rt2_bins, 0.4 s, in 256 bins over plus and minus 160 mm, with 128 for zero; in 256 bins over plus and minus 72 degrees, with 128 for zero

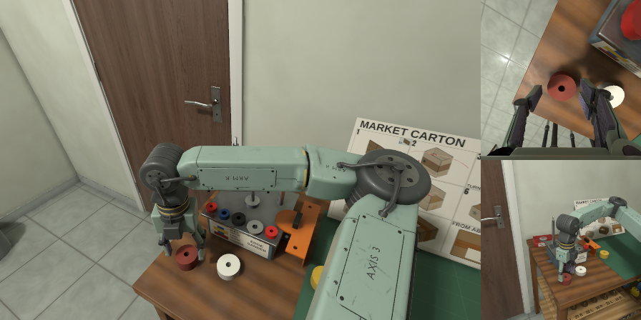R 490 277 51, 0 0 -100, 41 -91 0, 66. Base. Head 22 35. Camera 237 32 544, 76 30 -58, 37 -93 0

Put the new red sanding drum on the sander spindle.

0 128 127 120 128 128 128 159 128 128 128 128 128
